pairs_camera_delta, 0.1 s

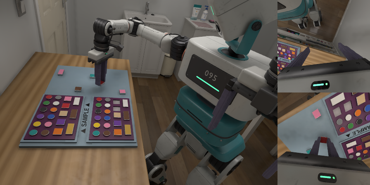R -186 -56 889, -15 80 58, -45 46 -76, 29. L 222 118 408, -15 80 58, 55 55 -63, 128. Base. Camera 562, 15 -80 -58

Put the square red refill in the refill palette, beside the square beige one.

R: position x=+28 y=+27 z=-32 rotation rx=+1.4 ry=-7.6 rz=-5.5 grip=-10 | L: position x=+0 y=+1 z=+0 rotation rx=+0.0 ry=+0.0 rz=+0.0 | base forward=+0 left=+0 turn_left=+0.0
